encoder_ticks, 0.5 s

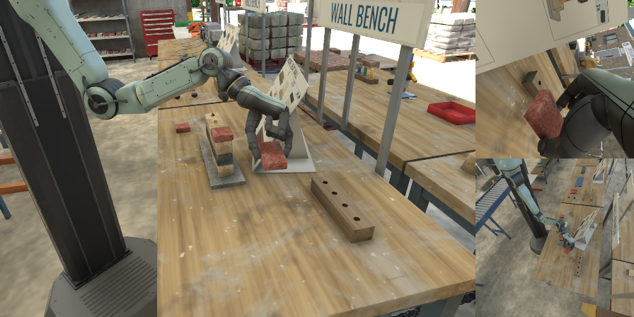R joints -30 18 96 -19 -67 -27, 678 247 998, 42 -41 -81, 71 70 1, 33, tips 20 20 149, 20 90 150, 8 54 76, -13 52 67. Torso joints 753. Base. Camera 1064 -307 1359, -59 65 -49, 75 66 -4
1708,2254,3135,1832,1285,1740,33,20,20,149,20,90,150,8,54,76,-13,52,67,753,0,0,2048

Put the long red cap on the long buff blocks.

1608,2170,3370,1812,1125,1720,17,20,44,144,23,66,145,8,54,76,-13,52,67,753,0,0,2048
